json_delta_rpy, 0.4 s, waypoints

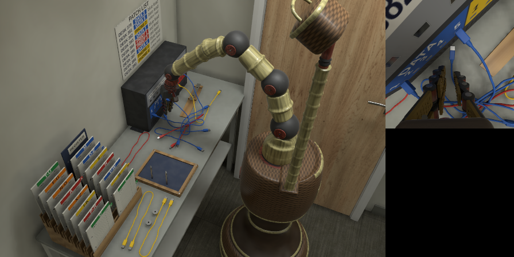R 642 -205 896, 16 -9 -98, -79 -61 -8, 16. Camera 165 1292 2308, 16 -69 -71, -98 -22 0

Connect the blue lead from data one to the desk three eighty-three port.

{"arm": {"position": {"x": -0.9, "y": 1.2, "z": -75.8}, "rotation": {"roll": 1.1, "pitch": 0.6, "yaw": -2.1}}}
